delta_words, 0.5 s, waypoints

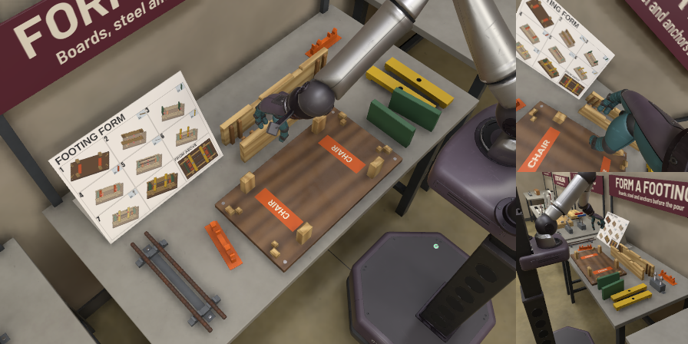R 23 1058 772, 0 100 0, -69 0 72, 51, tips 15 14 124, 24 79 126, 6 81 125, -10 40 66, -21 39 60. Base. Camera 2154, -1 85 52, 100 1 0

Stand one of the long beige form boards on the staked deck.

R right 9 down 49 away 131 tipaway 0 close 19t500509499i500489499m500490499r500500500l500501499 B500501500
